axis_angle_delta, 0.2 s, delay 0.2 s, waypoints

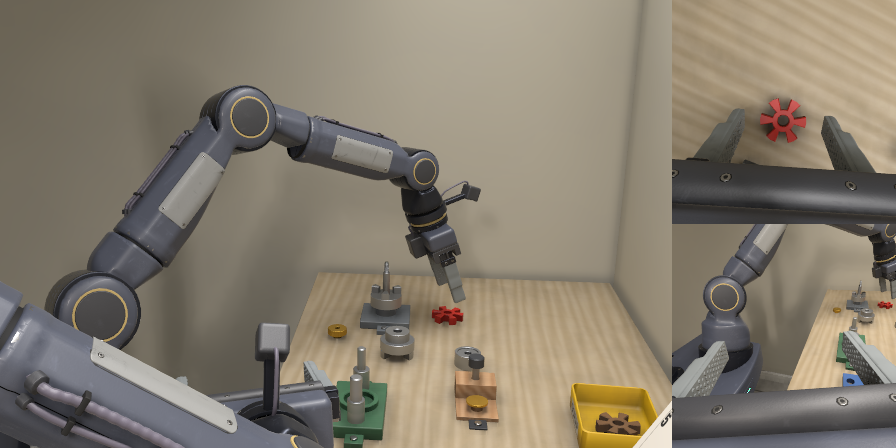R 353 -61 203, -38 92 -12, 92 39 2, 110. L 524 596 62, 30 12 -95, 37 -93 0, 74. Base. Camera 550 -707 560, -16 94 -29, 99 17 0

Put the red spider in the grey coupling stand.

right position: 0.0 -0.1 0.0; rotation: 0.63 -0.77 0.10 0.1
left position: 0.0 -0.1 -0.5; rotation: 0.77 0.00 -0.64 0.1
base: 0.0 0.0 0.0
